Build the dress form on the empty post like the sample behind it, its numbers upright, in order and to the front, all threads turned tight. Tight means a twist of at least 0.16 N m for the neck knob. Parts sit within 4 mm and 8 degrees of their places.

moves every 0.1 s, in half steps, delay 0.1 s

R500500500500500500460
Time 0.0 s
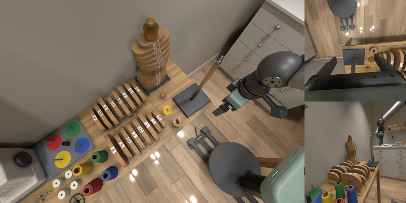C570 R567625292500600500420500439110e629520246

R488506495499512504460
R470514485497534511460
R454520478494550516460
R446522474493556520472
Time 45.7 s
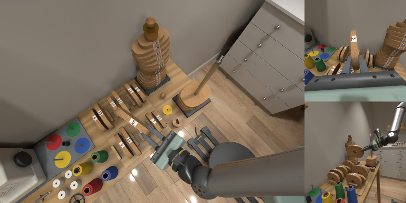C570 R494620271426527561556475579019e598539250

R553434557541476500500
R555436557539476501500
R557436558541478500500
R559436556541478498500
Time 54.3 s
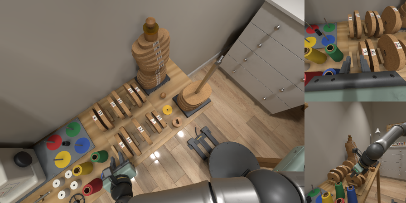C570 R457659248466571561583493555026e562594231

B548500500
B554500500
B555500500
B551500500
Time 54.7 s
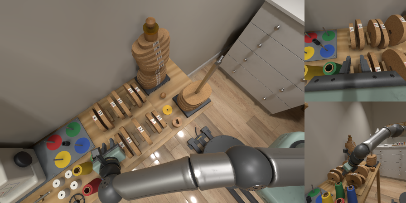C570 R444659266466571561583493555026e548594249

B543500500
B530500500
B515500500
hold
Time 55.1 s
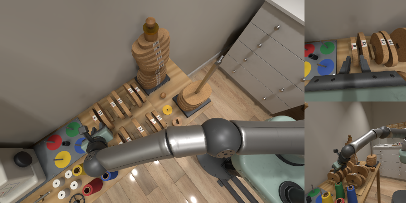C570 R433659279466571561583493555026e539594261

hold
hold
hold
hold
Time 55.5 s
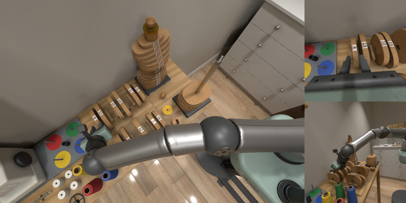C570 R434659279466571561583493555026e540594260

R494512510
R488524519500502500500
R485528522
R484526520
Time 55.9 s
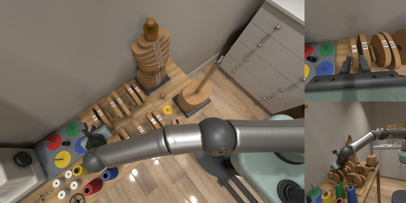C570 R432662282466572561584493554026e539602259

R486524520499498502500
R486522518497494505500
R489514513496490507500
R493510506494488510500
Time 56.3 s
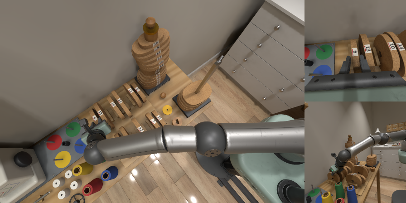C570 R429667286463572559582496557026e539605262

R497504503
R499502502
R500502500498500500500
hold
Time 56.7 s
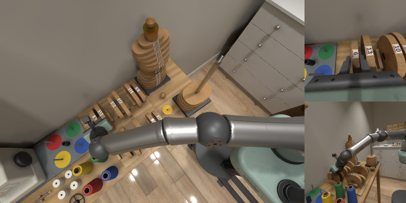C570 R428669286458572556580500560026e539601265

R500500500500500500474
R500502498
hold
hold
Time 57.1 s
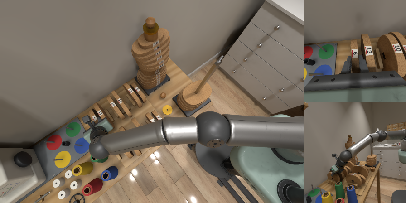C570 R428669287458572556580500560020e539601265

R500484500
R500458500
R500444500
R500446500
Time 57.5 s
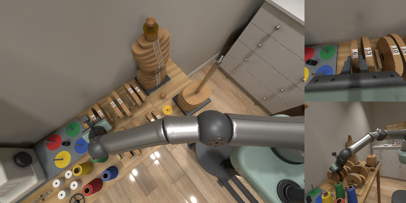C570 R428661287458572556580500560020e540596266

R500462502
R500482500
hold
hold
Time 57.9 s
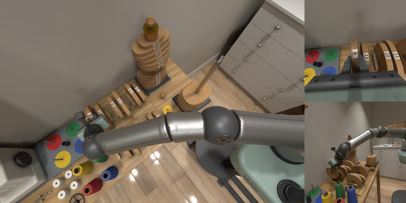C570 R428656287458572556580500560020e540593266

hold
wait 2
R502500500
hold
hold
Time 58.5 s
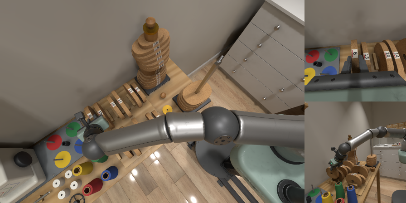C570 R428656286458572556580500560020e540592267

hold
B496500500
B485500500
B470500500
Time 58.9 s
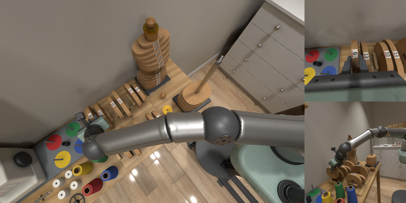C570 R430656285458572555580500560020e542592265

B456500500
B448500500
B445500500
B446500500
